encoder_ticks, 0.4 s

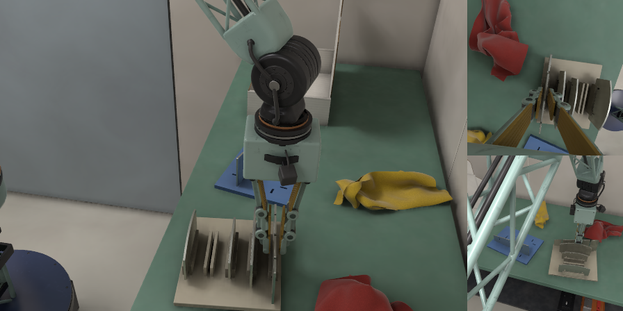R joints 13 51 88 0 41 71, 884 -193 78, 0 0 -100, -99 -11 0, 16. Torso joints 162. Camera 937 -884 743, -15 81 -57, 98 19 1
2192,2629,3052,2047,2510,2857,16,162

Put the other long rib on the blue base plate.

2194,2628,3055,2052,2504,2853,0,162
